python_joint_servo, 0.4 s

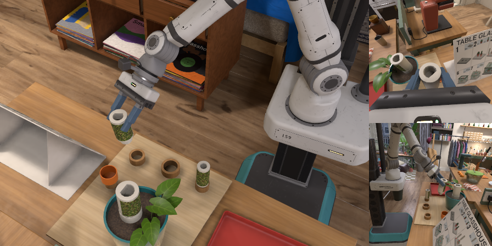R joints 56 20 111 76 27 82, 486 -450 291, 70 -24 -67, -35 -93 -3, 47. Torso joints 481. Camera 1109 5 1135, -61 -26 -75, -40 91 1
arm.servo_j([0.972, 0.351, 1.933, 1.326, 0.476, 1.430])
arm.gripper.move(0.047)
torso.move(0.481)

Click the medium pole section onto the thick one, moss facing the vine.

arm.servo_j([1.034, 0.407, 1.805, 1.245, 0.793, 1.299])
arm.gripper.move(0.038)
